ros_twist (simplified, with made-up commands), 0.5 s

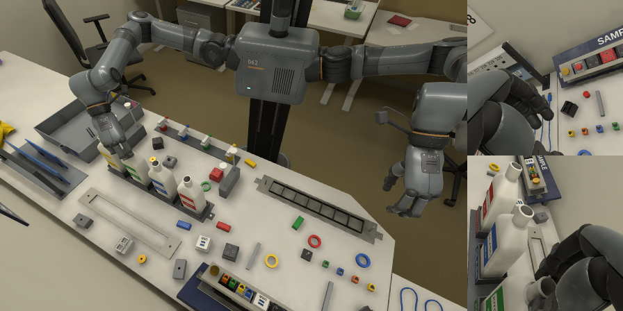R 521 -396 202, -2 3 -100, 76 65 1, 18, tips 17 29 123, 25 65 125, 6 63 124, -13 42 57. L 548 358 312, 0 0 -100, -98 -19 0, 38, tips 17 -19 124, 26 -74 125, 6 -74 124, -13 -40 66. Base. Camera 883 72 794, -58 -17 -79, -27 96 0

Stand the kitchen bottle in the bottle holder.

right_twist: {linear: {x: 0.000, y: 0.000, z: -0.007}, angular: {x: 0.00, y: 0.00, z: 0.00}}
right_gripper: {position: 0.003}
right_thumb: {thumb_x: 0.001, thumb_y: -0.011, thumb_z: 0.003}
right_index: {index_x: 0.000, index_y: 0.003, index_z: 0.001}
right_middle: {middle_x: 0.000, middle_y: 0.007, middle_z: 0.003}
right_ring: {ring_x: 0.000, ring_y: 0.000, ring_z: 0.000}
left_twist: {linear: {x: 0.000, y: 0.000, z: 0.000}, angular: {x: 0.00, y: 0.00, z: 0.00}}
left_gripper: {position: 0.046}
left_thumb: {thumb_x: 0.001, thumb_y: 0.011, thumb_z: 0.000}
left_index: {index_x: 0.001, index_y: -0.011, index_z: 0.000}
left_middle: {middle_x: 0.000, middle_y: -0.011, middle_z: 0.000}
left_ring: {ring_x: 0.000, ring_y: 0.000, ring_z: 0.000}
cmd_vel: {linear: {x: 0.000, y: 0.000}, angular: {z: 0.000}}
